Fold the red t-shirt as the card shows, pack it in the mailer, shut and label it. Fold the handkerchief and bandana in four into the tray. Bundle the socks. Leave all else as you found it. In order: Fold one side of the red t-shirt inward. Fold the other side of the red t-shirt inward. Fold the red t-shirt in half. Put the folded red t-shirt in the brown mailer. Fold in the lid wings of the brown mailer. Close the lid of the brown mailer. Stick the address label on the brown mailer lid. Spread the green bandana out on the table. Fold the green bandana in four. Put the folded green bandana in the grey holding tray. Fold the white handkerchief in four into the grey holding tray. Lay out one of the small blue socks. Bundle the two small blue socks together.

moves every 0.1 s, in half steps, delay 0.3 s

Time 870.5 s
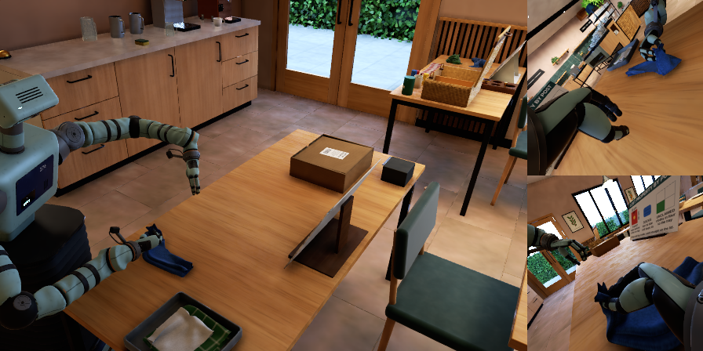C530 R410726540489528595599500511002t513528606i518542605m505542606e351705435 L439713589506598484466517592019t513476605i517445605m503445605e369678657

R499504490
R498502492
R498502494
hold
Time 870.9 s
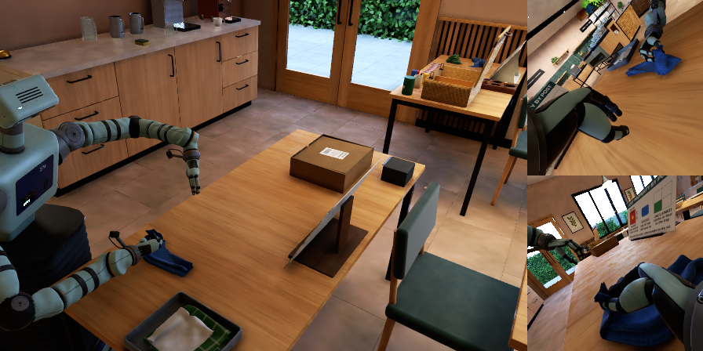C530 R411728538489528595599500511002t513528606i518542605m505542606e351704434 L439713589506598484466517592019t513476605i517445605m503445605e369678657

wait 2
Rt497495499i499504501m499504500
Rt496490500
Rt497489500m499504500
Rt497487500i499504501m500504500
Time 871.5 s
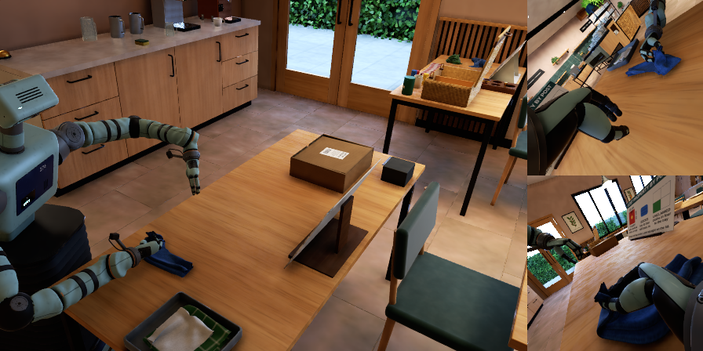C530 R411729537489528595599500511002t513527606i518542605m505543606e350704434 L439713589506598484466517592019t513476605i517445605m503445605e369678657

Rt498488500i500504501m500504500
Rt498488499i500504501m500504500
Ri500504501m500504500
Ri500504500m500504499
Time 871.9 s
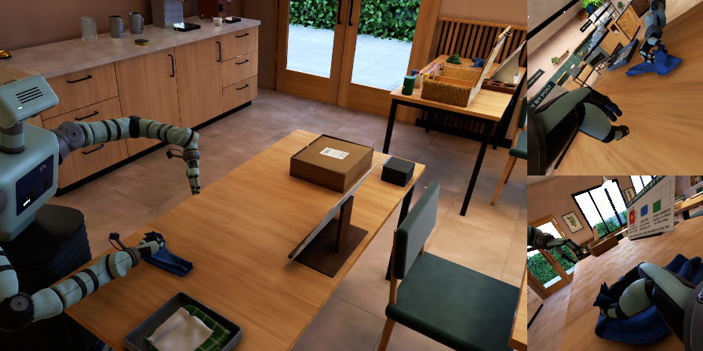C530 R411729537489528595599500511020t509515605i517547607m504548606e350704434 L439713589506598484466517592019t513476605i517445605m503445605e369678657

Rt500499499i500504500m500504499
Ri500504501m500504500
Rt500501500i500504501m500505500
Ri500504501m500505500
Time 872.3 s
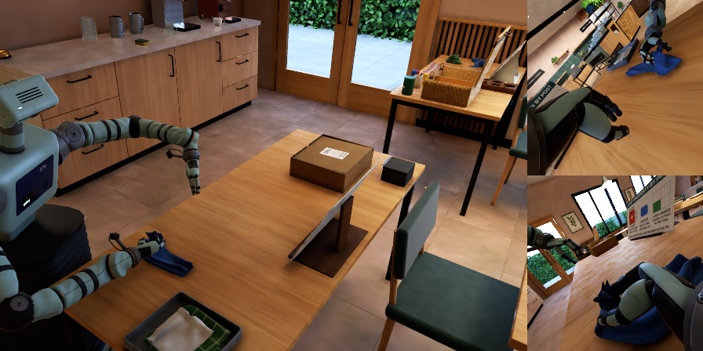C530 R411729537489528595599500511034t508505604i517550607m504553605e350704434 L439713589506598484466517592019t513476605i517445605m503445605e369678657

Ri500504500m500505500
Ri500504500m500506500
Ri500504500m500506500
Ri500504500m500506500
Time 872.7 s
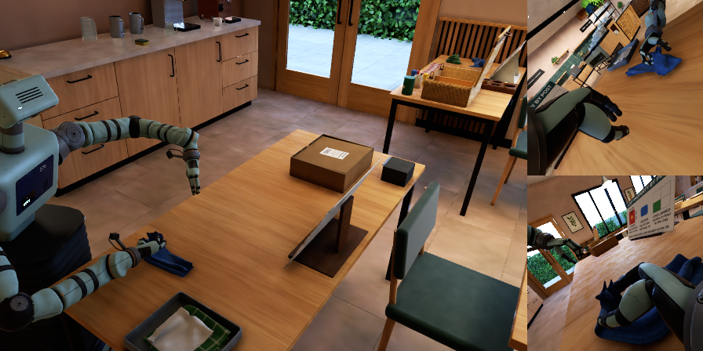C530 R411729537489528595599500511037t508506604i517554608m504558605e350704434 L439713589506598484466517592019t513476605i517445605m503445605e369678657

Ri500504500m500507500
Ri500504500
Ri500504500
R497496497i500504500 L495498497t500505500i500495500m500495500
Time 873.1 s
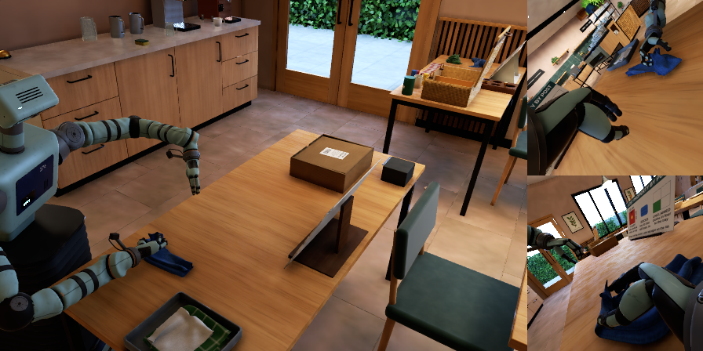C530 R411729537489528595599500511043t508506604i517559608m504565605e350704434 L439713589506598484466517592019t513476605i517445605m503445605e369678657

R498496492i500504500 L492498494500502500500t500511500i500490500m500490500
R500496485i501504500 L488498487500504500500t500516500i500485500m500485500
R500496479i501504499 L484500482500504500500t500517500i500484500m500484500
R501496475498500501500i500504499 L481500478500506500500
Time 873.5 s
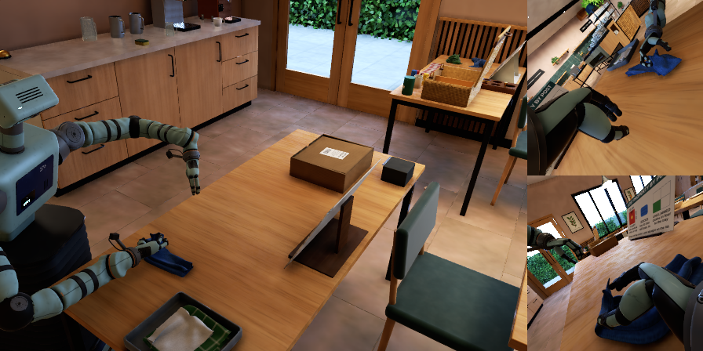C530 R411729537490528595599500511048t508506604i517564608m504570605e350704433 L439713589506598483466517592024t513478605i517442605m503442605e369678657

R500496473i500504499 L478502475499506498500
R500492471496500499500i500504499 L478502473499506498500
R500486473492500500500i500504499 L475500472498508501500
R502482472487500500500i500504499 L475500472498508501500
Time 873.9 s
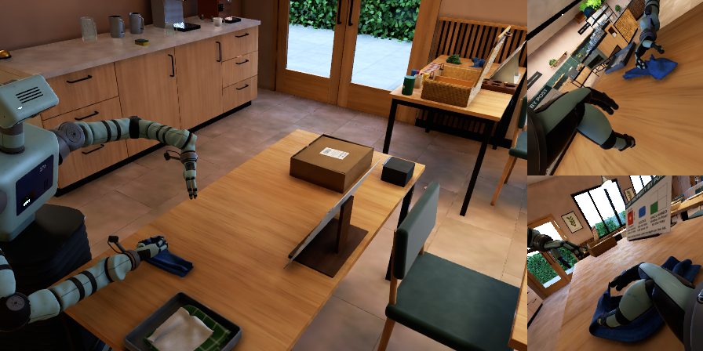C530 R411728532490529595599500511050t508506604i517568607m504570605e350700430 L436714585505598483470518594058t513496605i517425605m503425605e369679657

R502480472485500498500i500505499 L476502474500506500500
R501480475485500498500 L478502473500506500500
R501480475485500498500 L477502471498508501500
R502482472483500499500 L476502474498508501500
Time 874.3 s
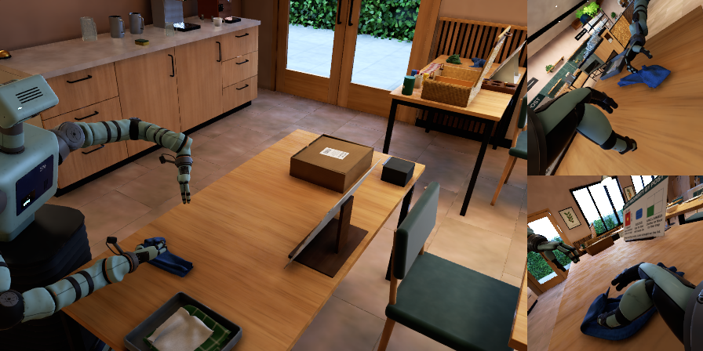C530 R412726525490537592599500511053t508506604i517574606m504570605e351691425 L430715578504598482475518595060t513497605i517424605m503424605e370680657

R505482474481498499500 L476502474500506500500
R505480474479498498500 L475502472500506500500
R505480474479500498500 L476502474498508499500
R499480475480500497500 L478502473498508499500
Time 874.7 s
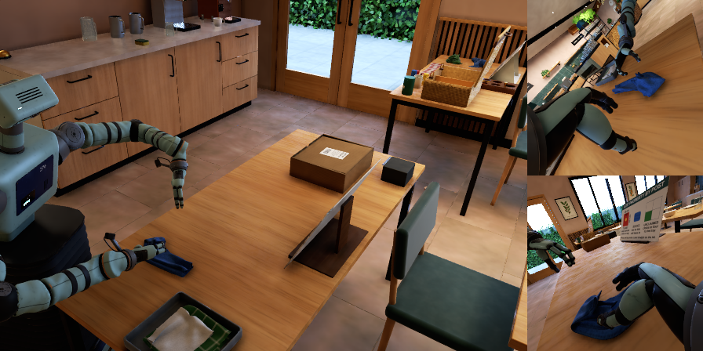C530 R413723519490547588599501510054t508506604i517576605m504570605e353679422 L426716573503598482480519596060t513497605i517424605m503424605e371682655

R493482477480500497500e506440498 L478502475500506500500
R487484479480498497500 L478500475500506500500
R486484479482498495500 L478500475498506501500
R482486482484496494500 L479502477498506501500
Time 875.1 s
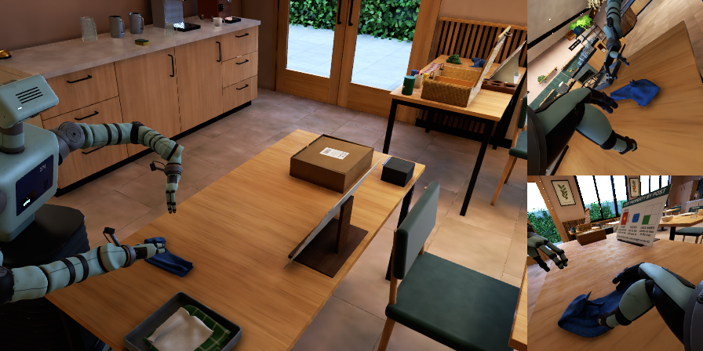C530 R414720513491560579599500510054t508506604i517576605m504570605e354666421 L421717567503598481485520597060t513497605i517424605m503424605e372684654

R480486481482496495500 L479500477500506500500
R477486480482496495500 L479500477500506500500
R475488480484494494500 L481502478499506498500
R473488479484492494500 L481502478499506498500
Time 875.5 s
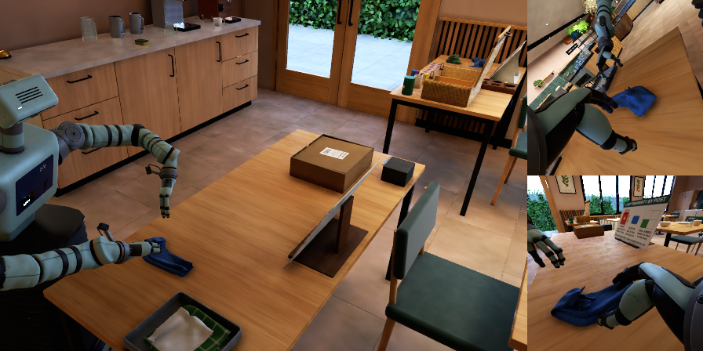C530 R411717508493572569599498512054t508506604i517576605m504570605e352657419 L416718561502598480490520597060t513497605i517424605m503424605e373686652

R469488480484492494500 L481500478498506501500
R468490482486492494500 L482500480498504501500
R468492484486492494500 L483500484500504500500
R473492485488492493500 L485498486500504500500
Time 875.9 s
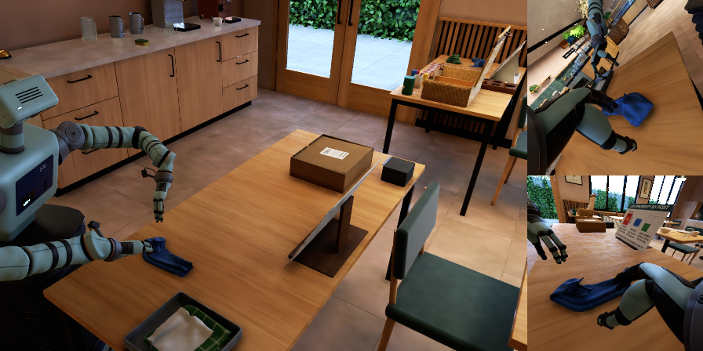C530 R406715503493580560598495517054t508506604i517576605m504570605e347650417 L413719557501598480494520598060t513497605i517424605m503424605e375688650

R478494490493494496500 L490498488
R484496494495496497500 L494500493500502500500
hold
hold
